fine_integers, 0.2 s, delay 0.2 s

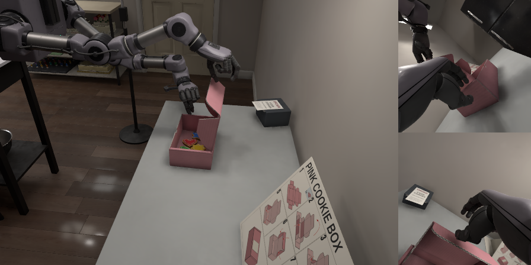R 826 -241 1077, 24 -1 -97, 97 -3 24, 40, tips 15 20 124, 23 74 125, 5 74 125, -11 40 66, -27 38 59. L 693 -146 878, 36 -63 -69, -11 70 -70, 30, tips 15 -24 124, 22 -69 126, 5 -70 125, -11 -40 66, -27 -38 60. Base. Camera 841 -1226 1506, -8 83 -56, 99 11 2
82589,-24086,107659,21187,20644,2529,3960,1507,1956,12419,2293,7408,12533,500,7423,12492,-1130,4010,6626,-2703,3750,5917,69267,-14596,87838,-3402,26197,-10559,2991,1529,-2447,12445,2246,-6924,12554,500,-6952,12523,-1130,-4004,6604,-2704,-3762,5990,0,0,0

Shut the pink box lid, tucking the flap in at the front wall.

81856,-24079,106971,21177,20645,2537,4022,1515,1943,12418,2301,7401,12534,500,7428,12489,-1134,4009,6636,-2708,3679,5944,68673,-14459,85297,-3410,26188,-10570,3029,1534,-2416,12451,2240,-6931,12556,500,-6968,12529,-1132,-4003,6614,-2732,-3756,5936,-4,-20,1
